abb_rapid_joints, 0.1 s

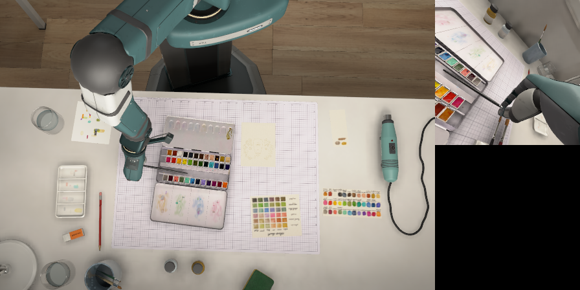R joints 47 58 124 -29 -17, 342 -292 802, -23 -1 -97, 83 -53 -19, 0, tips 15 38 124, 16 54 126, 6 44 73. Torso joints 754. Camera 573 -121 2021, -18 6 -98, 29 96 0
MoveAbsJ [46.6,58.4,123.7,-29.2,-17.2], vmax, fine, tool0;
g_MoveTo 0.0;
Set_thumb [15.3,38.1,124.4];
Set_index [16.2,54.3,125.8];
Set_middle [6.4,43.5,73.3];
Set_torso [754.0];

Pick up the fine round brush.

MoveAbsJ [46.6,59.8,122.9,-29.8,-17.3], vmax, fine, tool0;
Set_thumb [15.4,40.2,124.5];
Set_index [16.9,52.0,125.5];
Set_middle [6.3,43.5,73.2];
